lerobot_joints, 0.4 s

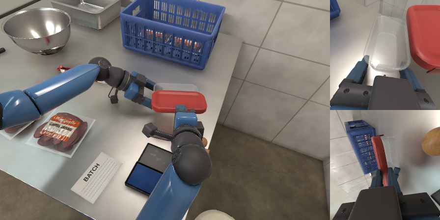R joints 13 16 110 35 -69 59, 668 -230 910, 84 36 -41, -38 -16 -91, 17. L joints -15 55 31 53 -56 -71, 767 -118 825, 34 -77 -54, -92 -40 -1, 77. Torso joints 520. Camera 297 -308 1358, 61 21 -76, 39 -92 7
{"right_j1.pos": 13.3, "right_j2.pos": 15.7, "right_j3.pos": 110.4, "right_j4.pos": 35.4, "right_j5.pos": -69.4, "right_j6.pos": 59.3, "right_grip.pos": 18, "left_j1.pos": -14.9, "left_j2.pos": 55.2, "left_j3.pos": 30.6, "left_j4.pos": 52.5, "left_j5.pos": -55.7, "left_j6.pos": -70.9, "left_grip.pos": 82, "t1.pos": 519.8}

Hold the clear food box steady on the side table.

{"right_j1.pos": 15.9, "right_j2.pos": 10.3, "right_j3.pos": 111.3, "right_j4.pos": 38.5, "right_j5.pos": -68.1, "right_j6.pos": 54.2, "right_grip.pos": 13, "left_j1.pos": -14.9, "left_j2.pos": 55.3, "left_j3.pos": 30.3, "left_j4.pos": 52.6, "left_j5.pos": -55.7, "left_j6.pos": -71.0, "left_grip.pos": 75, "t1.pos": 519.8}
